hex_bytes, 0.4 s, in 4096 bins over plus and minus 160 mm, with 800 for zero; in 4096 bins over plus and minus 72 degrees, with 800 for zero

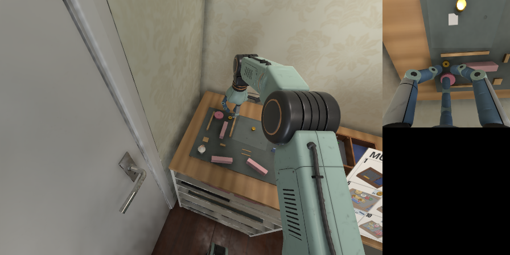R 193 630 537, 0 100 0, -81 0 -59, 20, tips 0 -18 147, 15 9 146, -16 9 146. Base. Camera 699, 0 82 58, 100 0 0

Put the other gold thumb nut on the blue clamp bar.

7E5804971800800800D7580080080081080C8007F280E800800800800
